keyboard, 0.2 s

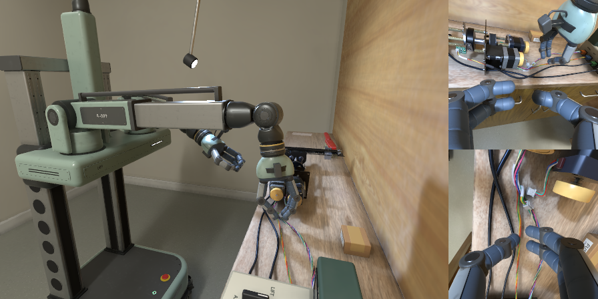R 139 321 561, 14 98 -15, 99 -14 1, 7, tips 0 -13 145, 12 11 146, -12 11 146. L 41 265 727, 68 50 -53, -50 -21 -84, 20, tips 0 19 129, 12 -18 131, -12 -18 131. Camera 1224, 0 27 96, 100 0 0

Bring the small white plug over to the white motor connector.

R> f2 e1 z2
